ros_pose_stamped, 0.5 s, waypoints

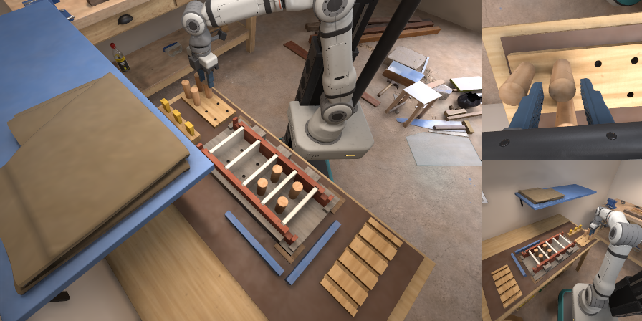R -3 -505 106, 0 -1 -100, 74 67 0, 41. Base. Camera 671 -382 683, -49 0 -87, 2 100 -1
pose: {position: {x: -0.0026, y: -0.5047, z: 0.1063}, orientation: {x: 0.405, y: 0.914, z: -0.002, w: 0.003}}
gripper: {position: 0.0411}
base: {forward: 0.0000, left: 0.0000, turn_left: 0.000}

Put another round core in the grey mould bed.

pose: {position: {x: -0.0030, y: -0.5046, z: 0.0967}, orientation: {x: 0.405, y: 0.914, z: -0.004, w: 0.001}}
gripper: {position: 0.0011}
base: {forward: -0.0002, left: -0.0001, turn_left: 0.000}
